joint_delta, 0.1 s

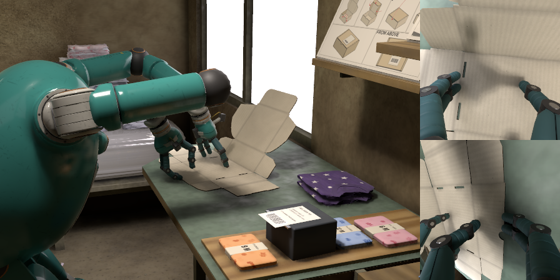R joints 121 32 -93 121 -119 81 114, 425 46 28, 47 6 -88, -87 -12 -48, 37, tips 0 -26 145, 12 28 146, -12 28 147. L joints 112 56 -90 106 -111 77 -1, 565 138 22, 36 12 -92, 18 -98 -6, 103, tips 0 60 145, 12 -59 147, -12 -60 146. Torso joints 389. Base. Camera -74 -1456 571, 35 90 -27, 93 -36 0

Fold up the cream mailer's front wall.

R498501496493490498498497t500500501i500497500m500497500 L499482489484502513493503t500502500i500500500m500500500 B500500500
